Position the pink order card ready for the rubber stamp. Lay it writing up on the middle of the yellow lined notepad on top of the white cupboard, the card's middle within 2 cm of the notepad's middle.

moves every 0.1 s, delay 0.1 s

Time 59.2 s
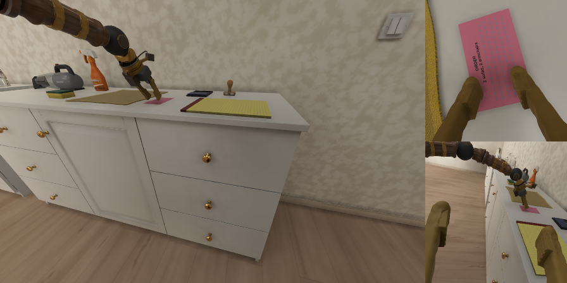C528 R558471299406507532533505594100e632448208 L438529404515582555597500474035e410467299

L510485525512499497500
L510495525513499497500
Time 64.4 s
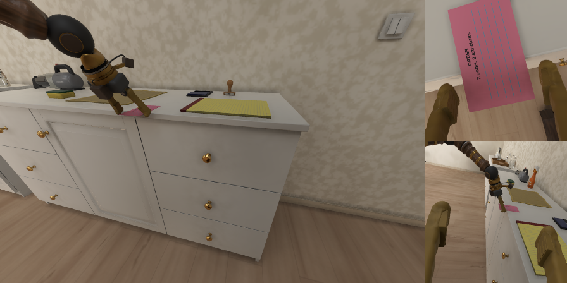C528 R558471299406507532533505594100e632448208 L435535365511587549598500478093e385455280

L499500497500500500479
hold
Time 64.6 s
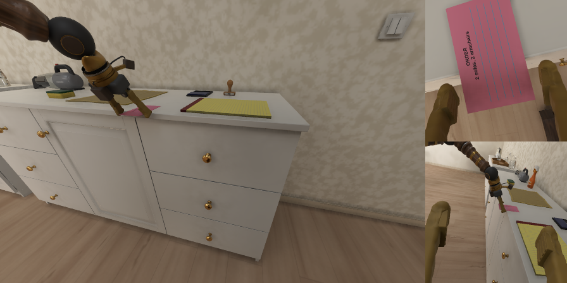C528 R558471299406507532533505594100e632448208 L435536365511587549598500478093e386455280

hold
hold
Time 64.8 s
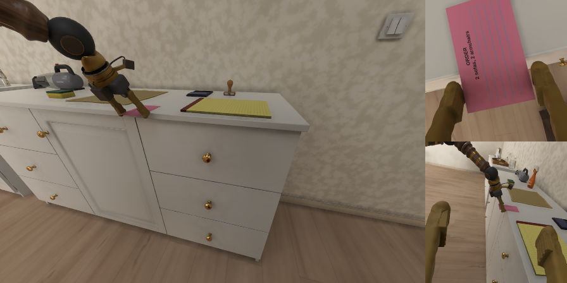C528 R558471299406507532533505594100e632448208 L435536365511587549598500478075e386456280

L499498498
L499493498
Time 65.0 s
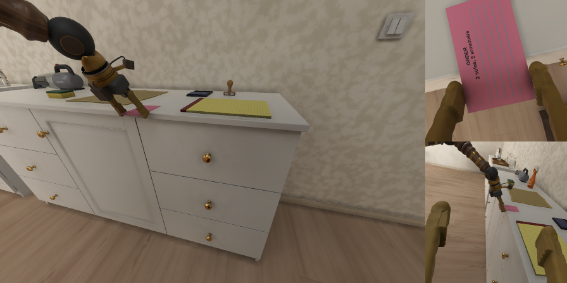C528 R558471299406507532533505594100e632448208 L435536365511587549597500478075e386456280

L499487498
L500480497
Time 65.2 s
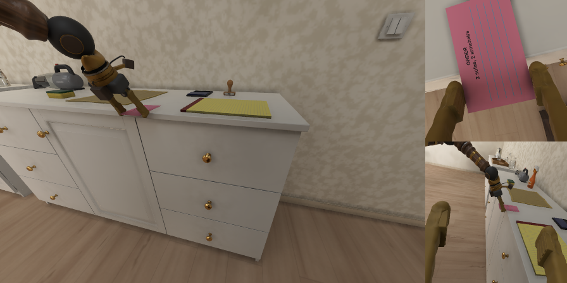C528 R558471299406507532533505594100e632448208 L435535365511587549597500478075e386455280

L500477497
L499481497
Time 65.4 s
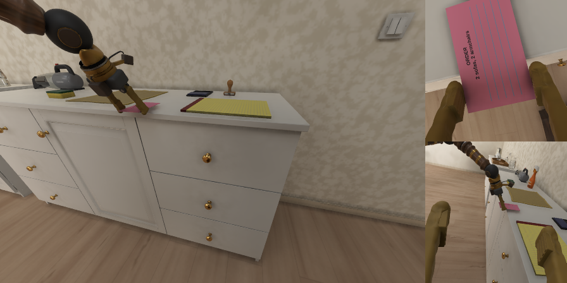C528 R558471299406507532533505594100e632448208 L435532365511587549598500478075e385455279

hold
hold
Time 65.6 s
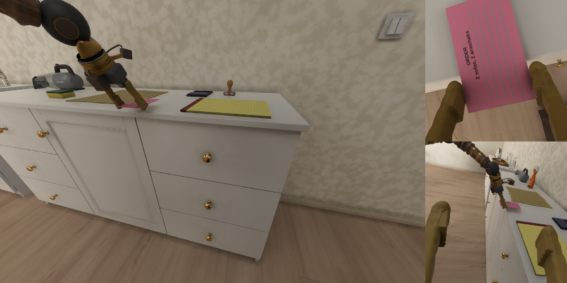C528 R558471299406507532533505594100e632448208 L435529365511587549597500478075e385453279

hold
hold
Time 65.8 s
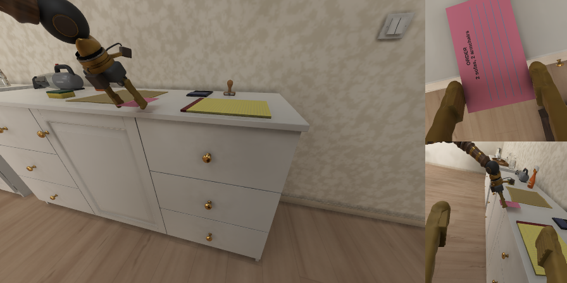C528 R558471299406507532533505594100e632448208 L435528365511587549598500478075e385453278

L508496499
L519494501
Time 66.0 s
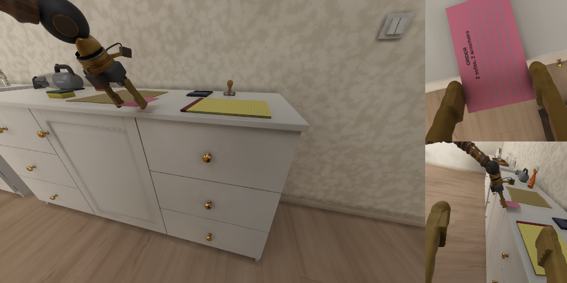C528 R558471299406507532533505594100e632448208 L435528365511587549598500478075e385453278

L537491503
L551490504499500501500
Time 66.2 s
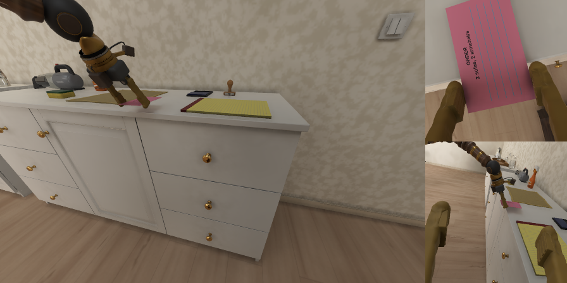C528 R558471299406507532533505594100e633448208 L439527366511587549598500478075e386452279

L562490505498501501500
L568491505
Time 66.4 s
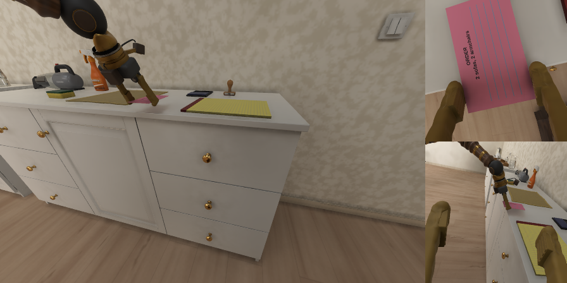C528 R558471299406507532533505594100e633448208 L447526367511587548598500478075e391450283

L571493506497501501500
L572494506497501501500
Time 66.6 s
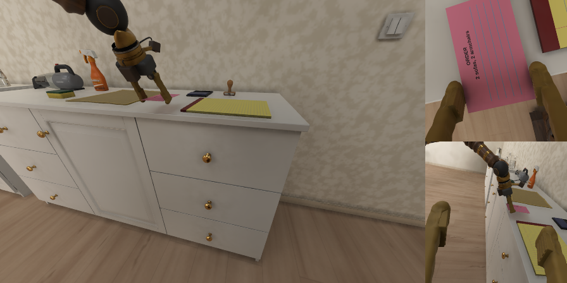C528 R558471299406507532533505594100e632448208 L457525368511588547597500477075e399447288

L572496506497501501500
L573497505497501500500
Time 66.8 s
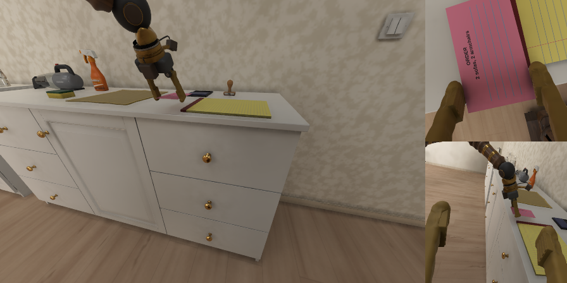C528 R558471299406507532533505594100e633448208 L469524370510589545597501477075e408446292

L573498505497501500500
L572500505497502500500
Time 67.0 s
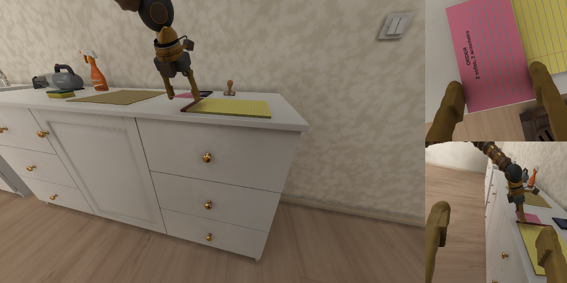C528 R558471299406507532533505594100e632448208 L480524372510590543597500476075e418446296

L571504505
L569507505498502500500
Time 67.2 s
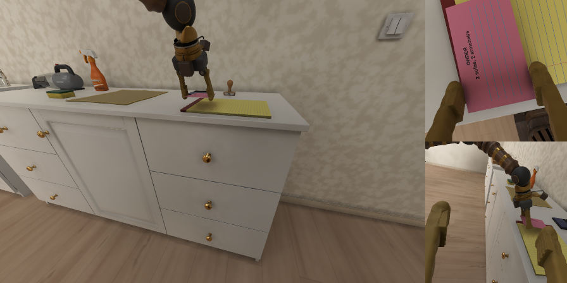C528 R558471299406507532533505594100e632448208 L492524373510590541597500476075e428447299

L560511503499501500500
L547515502
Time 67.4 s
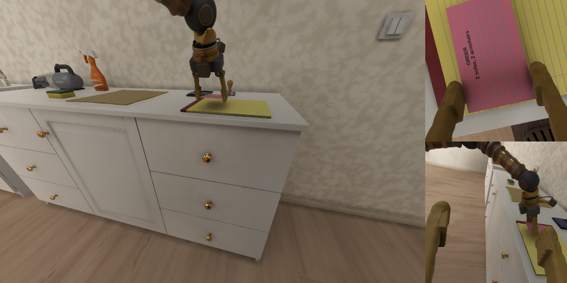C528 R558471299406507532533505594100e632448208 L503525375510591540597500475075e439450301

L530516500
L516515499
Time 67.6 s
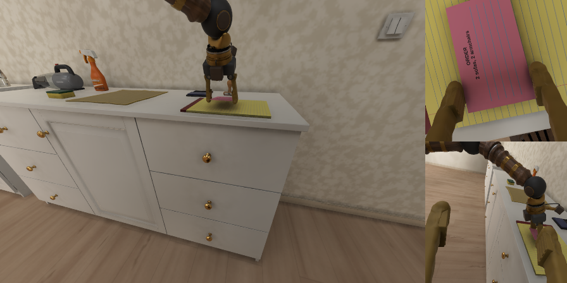C528 R558471299406507532533505594100e632448208 L510528375510591539597500475075e447454302

L507510498
hold
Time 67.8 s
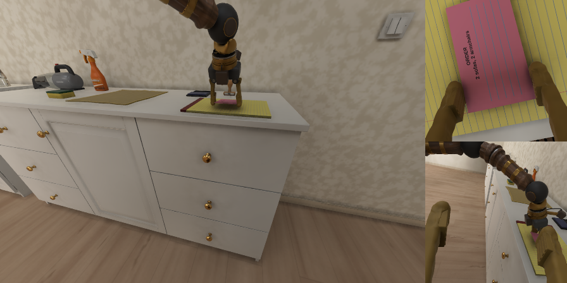C528 R558471299406507532533505594100e632448208 L513530376510591539597500475075e451456302

hold
hold
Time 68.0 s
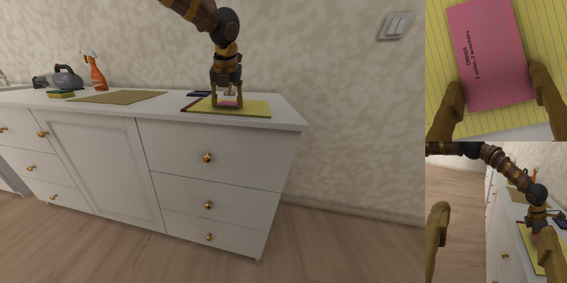C528 R558471299406507532533505594100e632448208 L513531376510591540597500474075e452457302

L498499497
hold
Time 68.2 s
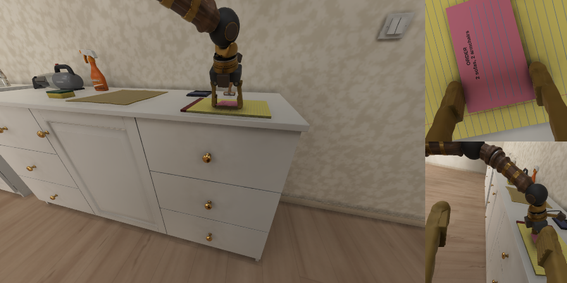C528 R558471299406507532533505594100e632448208 L513531376511591540597500474075e452458302

hold
hold
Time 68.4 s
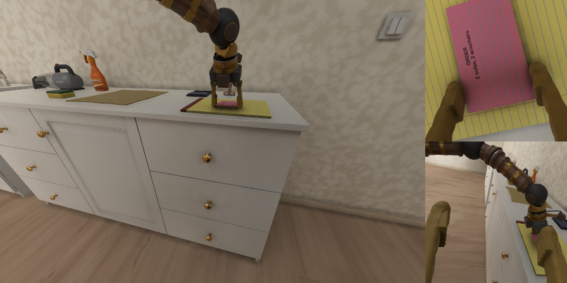C528 R558471299406507532533505594100e632448208 L513531376511591540597500474075e452458302

L498498498
hold
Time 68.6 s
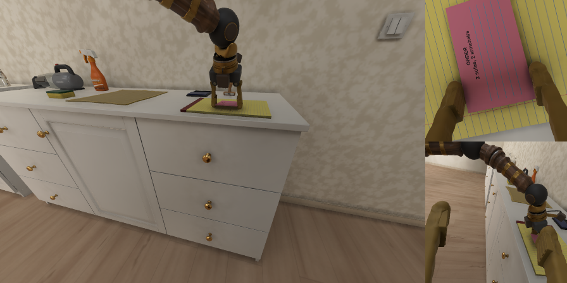C528 R558471299406507532533505594100e632448208 L513531376511591540597500474075e452458302

hold
hold
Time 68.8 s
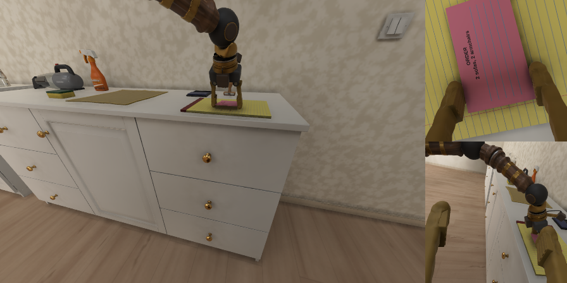C528 R558471299406507532533505594100e632448208 L513531376511591540597500474075e452458302

L499499497500500500517
hold
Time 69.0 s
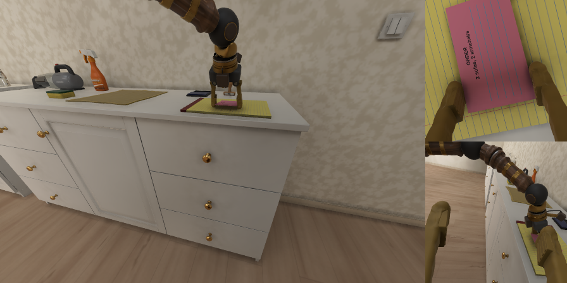C528 R558471299406507532533505594100e632448208 L513531376511591540597500474075e452458302

hold
hold
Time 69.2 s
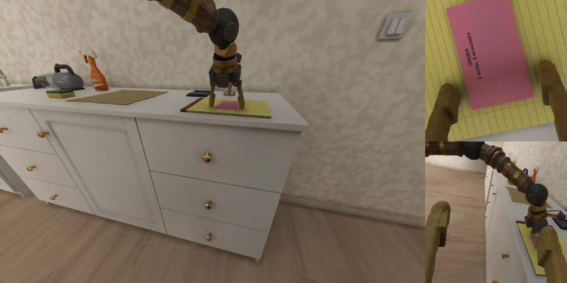C528 R558471299406507532533505594100e632448208 L513531376511591540597500474092e452458302

L499497497
L498490496
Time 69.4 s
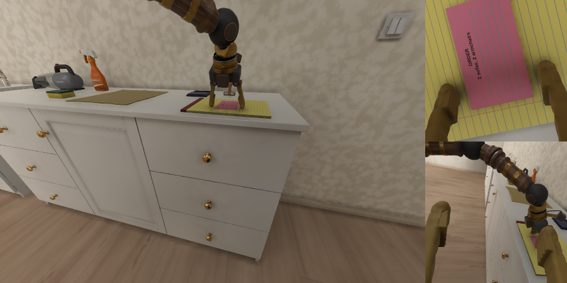C528 R558471299406507532533505594100e632448208 L513531376511591540597500474092e452458302

L498481495
L497468490
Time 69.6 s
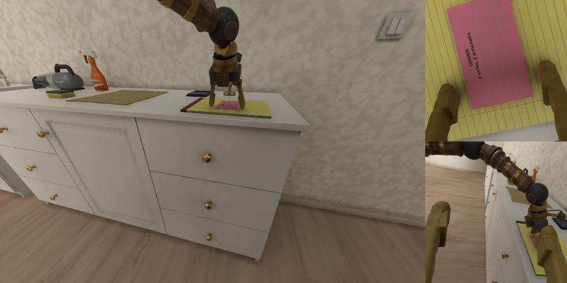C528 R558471299406507532533505594100e632448208 L513530376511591540597500474092e452458302

L495458484
L493452478
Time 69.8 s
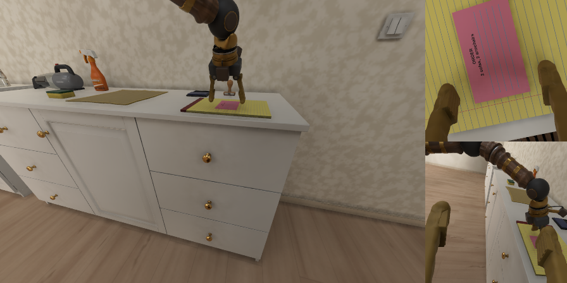C528 R558471299406507532533505594100e632448208 L513526375511591540597500474092e451455302

L492451474
L493458474
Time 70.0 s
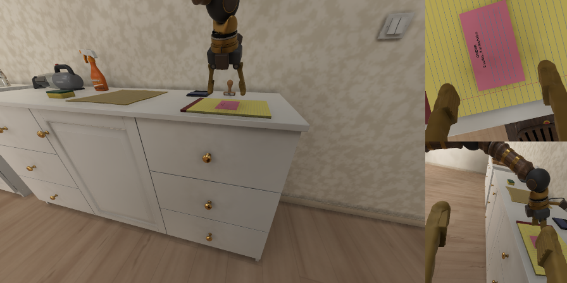C528 R558471299406507532533505594100e632448208 L512518372511591540597500474092e448450301

L494467477
L496479483
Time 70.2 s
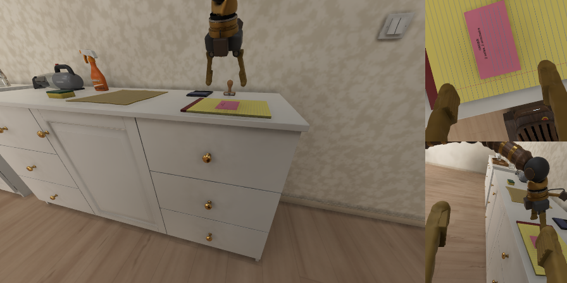C528 R558471299406507532533505594100e632448208 L511511368511591540597500474092e445444299

L497489490
hold
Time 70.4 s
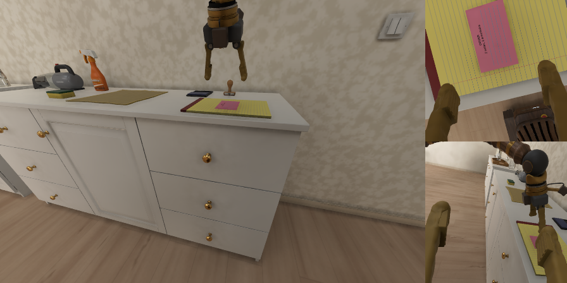C528 R558471299406507532533505594100e632448208 L510508366511591540597500474092e443441298

hold
hold
